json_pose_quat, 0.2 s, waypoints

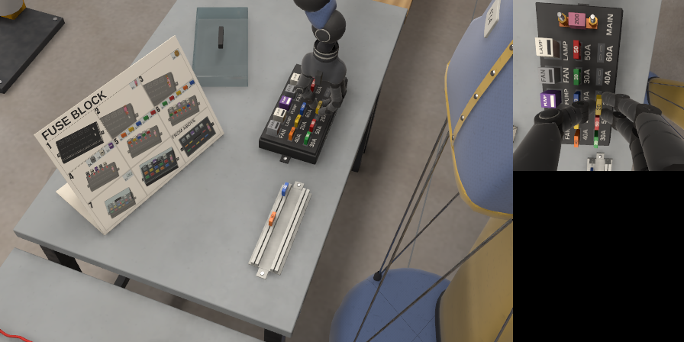R 402 -317 91, -1 0 -100, -96 27 1, 5, tips 0 -14 176, 15 14 178, -15 13 178. Base. Camera 462 738 1251, 6 -58 -81, -99 -10 0
{"arm": {"position": [0.402, -0.317, 0.091], "rotation": [0.003, 0.605, -0.796, -0.002], "gripper": 0.005, "thumb": [0.000, -0.014, 0.176], "index": [0.015, 0.014, 0.178], "middle": [-0.015, 0.013, 0.178]}, "base": [0.000, 0.000, 0.000]}

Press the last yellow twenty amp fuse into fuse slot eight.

{"arm": {"position": [0.401, -0.316, 0.089], "rotation": [0.001, 0.605, -0.796, -0.001], "gripper": 0.000, "thumb": [0.000, -0.010, 0.175], "index": [0.015, 0.010, 0.177], "middle": [-0.015, 0.009, 0.176]}}
